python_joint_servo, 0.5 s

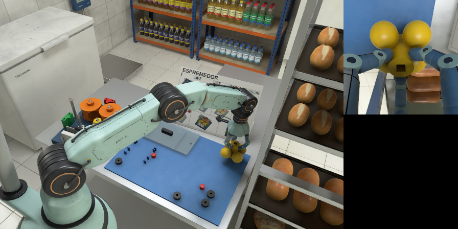R joints 32 60 48 5 65 -4, 563 -360 109, 0 0 -100, 87 -50 0, 29, tips 0 -21 145, 19 11 145, -22 13 145. Torso joints 273. Base. Camera -308 -531 1022, 65 37 -66, 50 -87 1
arm.servo_j([0.553, 1.049, 0.834, 0.080, 1.138, -0.063])
arm.gripper.move(0.029)
arm.move_thumb(0.000, -0.021, 0.145)
arm.move_index(0.019, 0.011, 0.145)
arm.move_middle(-0.022, 0.013, 0.145)
torso.move(0.273)
base.move(0.000, 0.000, 0.000)

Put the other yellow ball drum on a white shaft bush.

arm.servo_j([0.445, 0.731, 1.298, 0.075, 0.987, 0.016])
arm.gripper.move(0.015)
arm.move_thumb(0.000, 0.001, 0.134)
arm.move_index(-0.008, -0.004, 0.128)
arm.move_middle(0.005, -0.003, 0.129)
